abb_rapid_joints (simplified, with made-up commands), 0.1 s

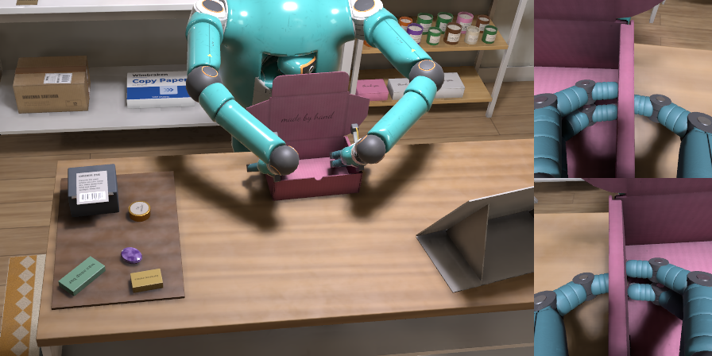R joints 112 35 -95 57 132 -110 -48, 464 -100 22, -70 -6 -71, -6 100 -2, 6, tips 0 -13 127, 12 9 131, -12 11 127. L joints 106 45 -85 70 128 -107 -38, 446 129 21, -68 -3 -73, -4 100 0, 5, tips 0 11 128, 12 -10 131, -12 -11 129. Torso joints 410. Base. Camera 1993 -357 1373, -73 12 -67, 13 99 5
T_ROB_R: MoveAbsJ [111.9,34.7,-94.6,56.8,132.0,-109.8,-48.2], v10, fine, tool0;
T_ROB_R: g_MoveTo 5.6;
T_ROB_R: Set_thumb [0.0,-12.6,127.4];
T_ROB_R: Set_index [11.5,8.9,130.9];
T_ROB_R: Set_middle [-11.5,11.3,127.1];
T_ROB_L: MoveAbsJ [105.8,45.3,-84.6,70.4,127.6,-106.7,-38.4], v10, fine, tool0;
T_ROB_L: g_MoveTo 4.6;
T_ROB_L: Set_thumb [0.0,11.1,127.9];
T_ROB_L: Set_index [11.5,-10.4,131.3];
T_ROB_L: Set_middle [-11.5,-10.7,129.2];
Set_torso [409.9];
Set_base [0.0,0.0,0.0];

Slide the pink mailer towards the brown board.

T_ROB_R: MoveAbsJ [111.1,33.3,-94.6,54.1,132.7,-111.5,-49.4], v150, fine, tool0;
T_ROB_R: g_MoveTo 0.0;
T_ROB_R: Set_thumb [0.0,-5.5,124.4];
T_ROB_R: Set_index [11.5,-0.9,125.9];
T_ROB_R: Set_middle [-11.5,9.6,127.1];
T_ROB_L: MoveAbsJ [105.4,44.4,-84.8,68.9,128.0,-107.7,-39.1], v60, fine, tool0;
T_ROB_L: g_MoveTo 0.0;
T_ROB_L: Set_thumb [0.0,3.4,123.3];
T_ROB_L: Set_index [11.5,-1.8,126.6];
T_ROB_L: Set_middle [-11.5,-7.0,126.3];
Set_base [-0.2,0.1,0.0];
